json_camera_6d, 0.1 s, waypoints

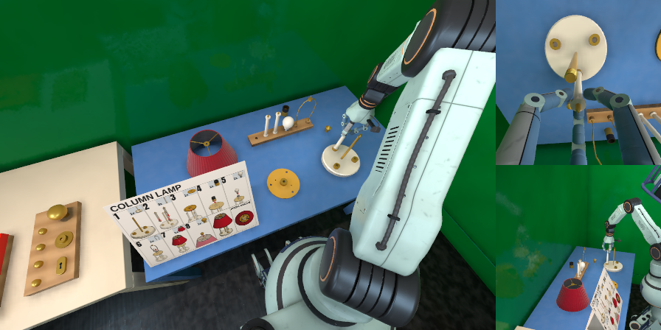R 411 -140 806, 0 48 88, -97 -23 12, 19, tips 0 -18 146, 15 9 146, -15 9 146. Base. Head -18 61. Camera 793, 0 -49 -87
{"arm": {"position": [0.411, -0.140, 0.806], "rotation": [-0.258, 0.845, -0.468, -0.966, -0.228, 0.121], "gripper": 0.019, "thumb": [0.000, -0.018, 0.146], "index": [0.015, 0.009, 0.146], "middle": [-0.015, 0.009, 0.146]}, "base": [0.000, 0.000, 0.000], "head": [-0.319, 1.059]}

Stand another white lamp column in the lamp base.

{"arm": {"position": [0.411, -0.140, 0.806], "rotation": [-0.271, 0.838, -0.474, -0.963, -0.239, 0.128], "gripper": 0.036, "thumb": [0.000, -0.026, 0.146], "index": [0.022, 0.013, 0.146], "middle": [-0.023, 0.014, 0.146]}, "base": [0.000, 0.000, 0.000], "head": [-0.316, 1.059]}
